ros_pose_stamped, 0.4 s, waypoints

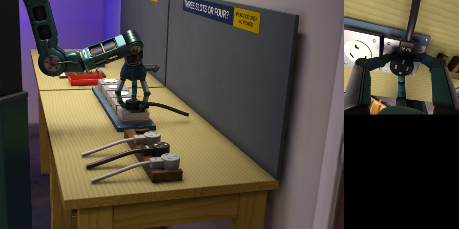R 347 -221 83, 1 -1 -100, -89 -45 -1, 51, tips 0 -33 152, 29 17 152, -29 17 152. Base. Camera -1113 -1110 568, 86 43 -29, 46 -89 5
pose: {position: {x: 0.3473, y: -0.2211, z: 0.0830}, orientation: {x: 0.851, y: -0.526, z: 0.008, w: 0.001}}
gripper: {position: 0.0506}
thumb: {thumb_x: 0.0000, thumb_y: -0.0332, thumb_z: 0.1523}
index: {index_x: 0.0291, index_y: 0.0168, index_z: 0.1524}
middle: {middle_x: -0.0295, middle_y: 0.0170, middle_z: 0.1525}
base: {forward: 0.0000, left: 0.0000, turn_left: 0.000}

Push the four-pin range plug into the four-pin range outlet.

pose: {position: {x: 0.3469, y: -0.2215, z: 0.1067}, orientation: {x: 0.851, y: -0.525, z: 0.009, w: 0.001}}
gripper: {position: 0.0695}
thumb: {thumb_x: 0.0000, thumb_y: -0.0455, thumb_z: 0.1520}
index: {index_x: 0.0391, index_y: 0.0226, index_z: 0.1524}
middle: {middle_x: -0.0392, middle_y: 0.0230, middle_z: 0.1522}
